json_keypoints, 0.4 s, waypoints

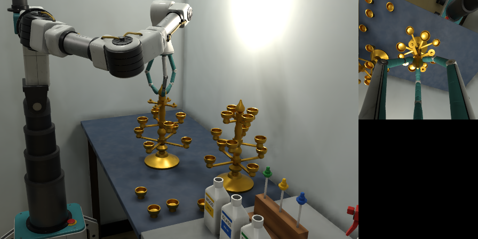R 446 -251 291, 0 0 -100, 14 99 0, 27, tips 0 -21 199, 17 9 199, -17 9 199. Base. Camera -6 -1597 719, 34 87 -35, 93 -35 2
{"arm": {"points": [445.8, -250.8, 411.0, 442.5, -274.0, 291.0, 449.1, -227.5, 291.0], "thumb": [0.0, -21.0, 199.1], "index": [16.6, 9.4, 198.5], "middle": [-17.2, 9.4, 198.6]}, "base": [0.0, 0.0, 0.000]}

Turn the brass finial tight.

{"arm": {"points": [446.5, -251.2, 411.7, 437.4, -274.1, 291.7, 455.3, -228.0, 291.8], "thumb": [0.0, -22.2, 199.0], "index": [18.0, 10.4, 198.6], "middle": [-18.2, 9.5, 198.6]}, "base": [0.1, -0.1, 0.000]}
